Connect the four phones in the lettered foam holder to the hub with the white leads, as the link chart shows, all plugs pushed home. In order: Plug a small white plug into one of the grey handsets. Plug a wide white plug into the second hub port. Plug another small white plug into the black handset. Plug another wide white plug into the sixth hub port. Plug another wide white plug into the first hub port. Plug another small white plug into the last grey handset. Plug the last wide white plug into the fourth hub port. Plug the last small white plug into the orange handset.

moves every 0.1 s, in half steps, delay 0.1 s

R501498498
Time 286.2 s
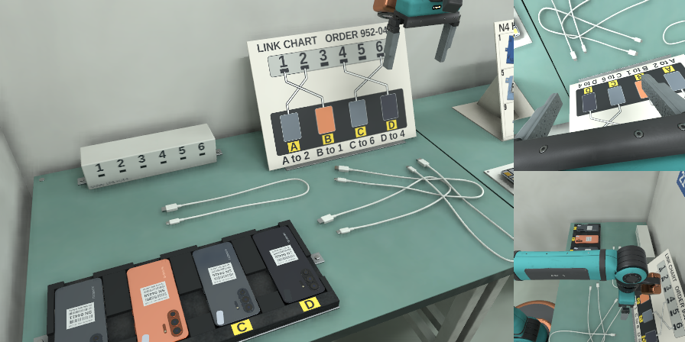C538 R576586447500600500405500470110

E490501
E466502
E437503
E418504
E422504
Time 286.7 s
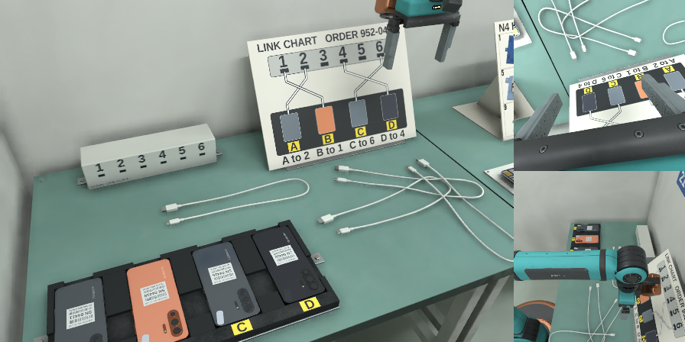C538 R576586447500600500405500470110

E446503
hold
hold
hold
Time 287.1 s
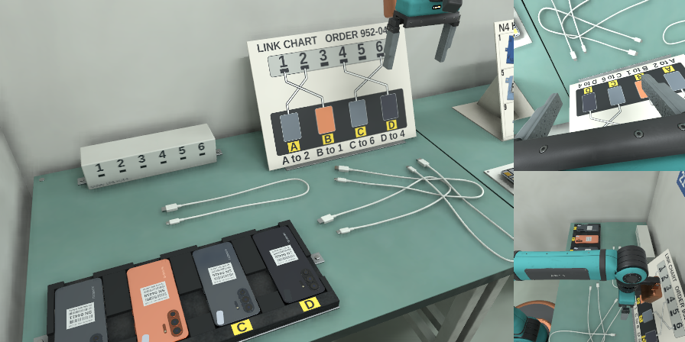C538 R576586447500600500404500470110

hold
hold
hold
R476508489500506500460
R448520478500512500460
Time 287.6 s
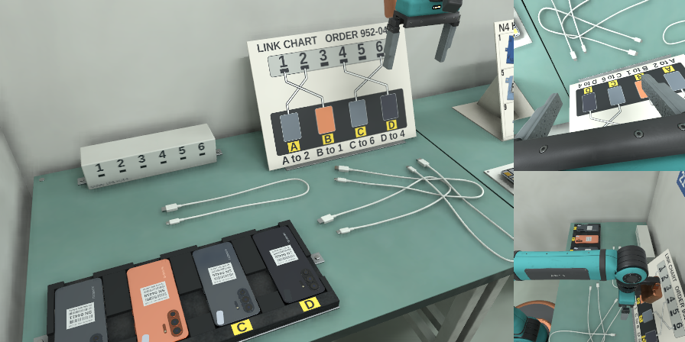C538 R576586447500600500404500470109

R409538462500524500460
R381550452500532500460
R361558445500542500471
R354560443500550502500
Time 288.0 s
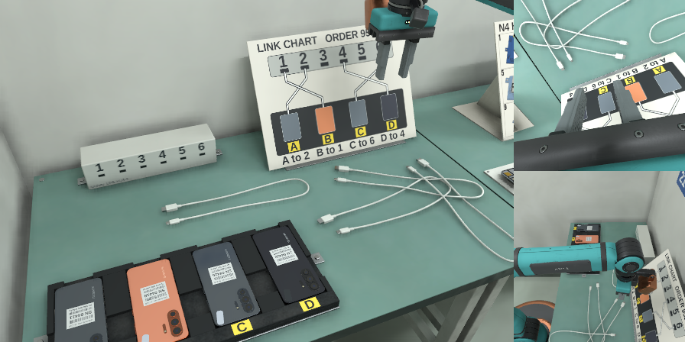C538 R562592441501600500401501483031

R353562440500556502500
R352562440500560502500
R351562438500564502500
R349562441500568502500
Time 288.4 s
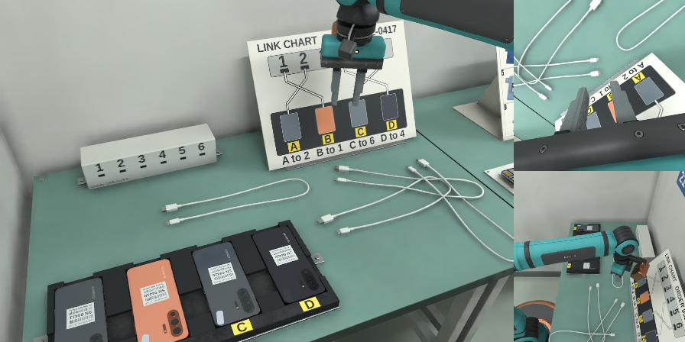C538 R538602432501600500401501514030

R350562441500570502500
R351562439501570502500
R351562441499570503500
R351562440499568503500
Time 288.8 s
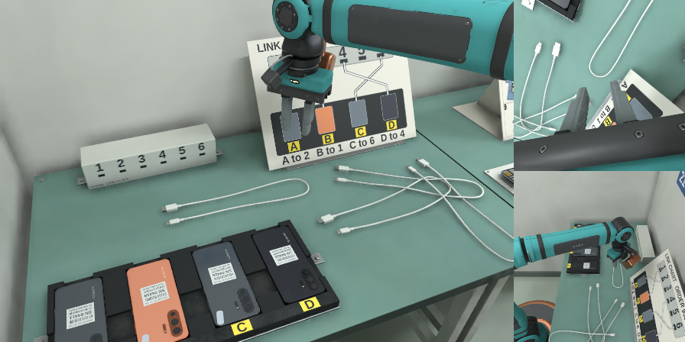C538 R514612423501600500414500550030

R352564441498566501500
R350564441498564501500
R351564441499562501500
R351562442500558503500
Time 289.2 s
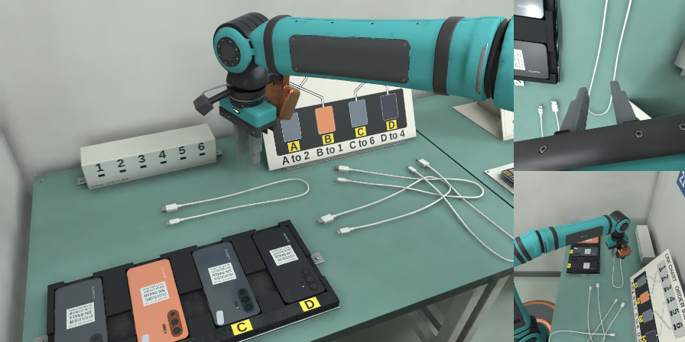C538 R490623414501600500438500578030

R354560443500552503500
R358558444499546502500
R381550452499536502500
R408538462499526502500
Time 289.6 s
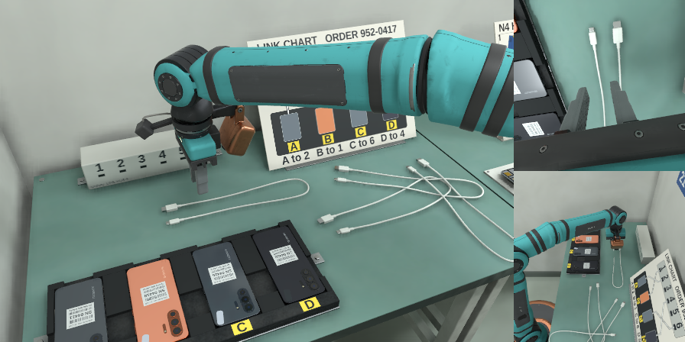C538 R466633405500600500463500593030

R445522477
hold
R491502495
R499498498
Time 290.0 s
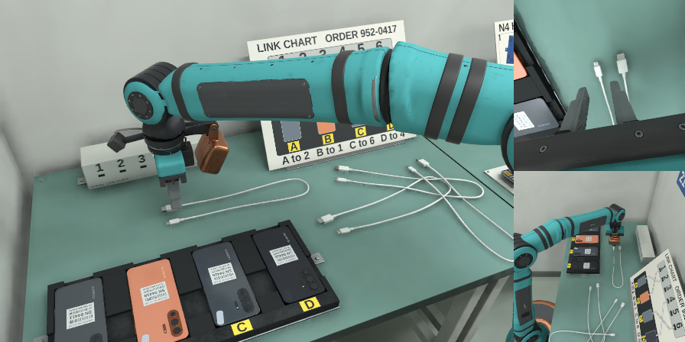C538 R457637401500600500471500596030

hold
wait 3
R504494499
hold
hold
